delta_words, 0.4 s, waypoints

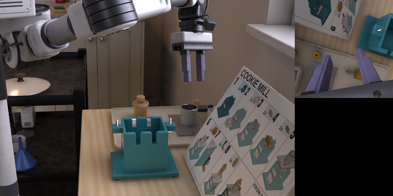R 133 329 1042, 7 95 -30, -79 -14 -60, 40. Base. Camera 554, 1 35 94, 100 -2 0

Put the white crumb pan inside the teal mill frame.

R right 56 down 52 away 127 tipnear 8 cw 13 tipright 6
